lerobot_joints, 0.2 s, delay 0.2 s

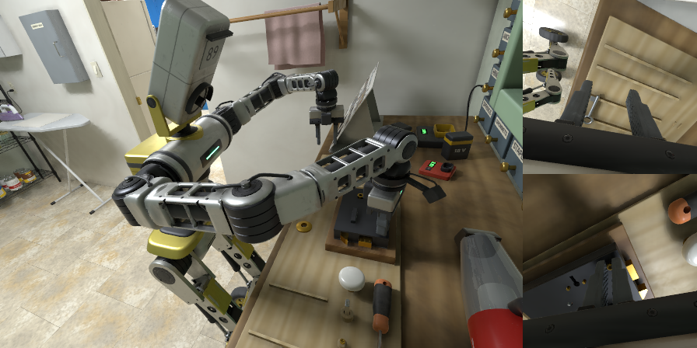R joints 100 13 -93 59 -82 94 -115, 553 -76 85, 0 0 -100, -32 -95 0, 7. L joints 110 70 -95 112 -78 100 -41, 384 314 111, 0 0 -100, 100 10 0, 45. Torso joints 379. Base. Camera 491 -573 539, -33 79 -52, 94 31 -14
{"right_j1.pos": 99.5, "right_j2.pos": 13.0, "right_j3.pos": -92.9, "right_j4.pos": 59.4, "right_j5.pos": -81.8, "right_j6.pos": 94.0, "right_j7.pos": -115.2, "right_grip.pos": 7, "left_j1.pos": 110.2, "left_j2.pos": 69.6, "left_j3.pos": -94.8, "left_j4.pos": 112.2, "left_j5.pos": -78.0, "left_j6.pos": 100.3, "left_j7.pos": -41.1, "left_grip.pos": 41, "t1.pos": 379.1, "forward.pos": 0.0, "left.pos": 0.0, "turn_left.pos": 0.0}

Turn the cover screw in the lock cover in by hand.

{"right_j1.pos": 101.0, "right_j2.pos": 12.9, "right_j3.pos": -96.2, "right_j4.pos": 59.3, "right_j5.pos": -78.9, "right_j6.pos": 92.5, "right_j7.pos": -61.5, "right_grip.pos": 0, "left_j1.pos": 110.2, "left_j2.pos": 69.6, "left_j3.pos": -94.8, "left_j4.pos": 112.2, "left_j5.pos": -78.0, "left_j6.pos": 100.3, "left_j7.pos": -41.1, "left_grip.pos": 41, "t1.pos": 379.1, "forward.pos": 0.0, "left.pos": 0.0, "turn_left.pos": 0.0}
